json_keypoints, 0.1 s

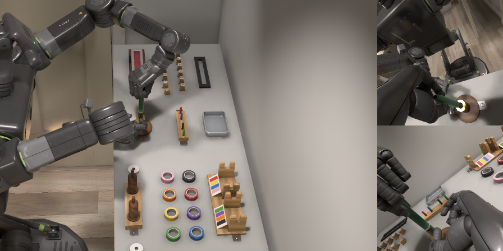R 431 119 78, 50 82 -26, 85 -52 0, 15, tips 17 26 106, 18 68 108, 6 44 74, -10 40 66, -21 39 60. L 443 150 147, 0 1 -100, 95 32 0, 3, tips 13 -32 124, 16 -57 126, 7 -43 73, -10 -40 64, -22 -39 58. Base. Camera 407 -1275 1343, 10 73 -68, 99 -8 6
{"right": {"points": [370.3, 20.5, 108.8, 415.8, 128.4, 77.7, 445.3, 110.4, 77.6], "thumb": [17.2, 26.3, 106.5], "index": [17.6, 68.1, 107.5], "middle": [6.2, 43.6, 74.3], "ring": [-9.6, 39.7, 66.0], "little": [-21.3, 38.6, 59.6]}, "left": {"points": [442.9, 149.2, 267.0, 454.3, 153.6, 147.0, 432.1, 146.2, 146.9], "thumb": [13.4, -31.8, 124.2], "index": [16.0, -56.9, 125.5], "middle": [6.7, -43.3, 72.8], "ring": [-10.0, -39.9, 64.5], "little": [-21.6, -39.4, 58.2]}, "base": [0.0, 0.0, 0.000]}

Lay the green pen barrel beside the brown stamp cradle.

{"right": {"points": [370.1, 21.6, 108.2, 415.7, 129.5, 76.9, 444.8, 111.7, 76.8], "thumb": [17.2, 26.2, 106.5], "index": [16.9, 68.0, 107.6], "middle": [6.2, 44.0, 74.6], "ring": [-9.7, 39.7, 66.1], "little": [-20.8, 39.1, 59.3]}, "left": {"points": [442.5, 151.5, 267.1, 450.0, 158.3, 147.1, 435.8, 144.1, 147.1], "thumb": [16.7, -50.0, 117.7], "index": [18.8, -40.1, 117.6], "middle": [6.7, -43.3, 69.9], "ring": [-10.0, -39.9, 61.6], "little": [-21.0, -39.4, 56.7]}, "base": [0.0, 0.1, 0.000]}
